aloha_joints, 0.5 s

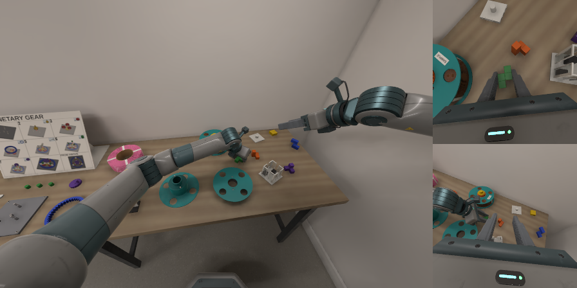R joints 115 71 -107 130 -113 50 45, 617 -281 286, 69 33 -65, 43 -90 0, 45. L joints 62 6 -72 86 -137 77 36, 688 -136 19, 40 -30 -87, -60 -80 0, 39. Torso joints 674. Base. Head 0 41. Camera 140 -2 607, 75 0 -66, 0 -100 0
[1.078, 0.104, -1.251, 1.501, -2.393, 1.336, 0.627, 0.30, 2.004, 1.231, -1.873, 2.272, -1.971, 0.869, 0.790, 0.35, 0.674, 0.000, 0.000, 0.000, 0.001, 0.721]

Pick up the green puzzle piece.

[1.079, 0.106, -1.250, 1.503, -2.391, 1.338, 0.627, 0.62, 2.012, 1.230, -1.881, 2.273, -1.970, 0.867, 0.792, 0.51, 0.674, 0.000, 0.000, 0.000, -0.001, 0.721]
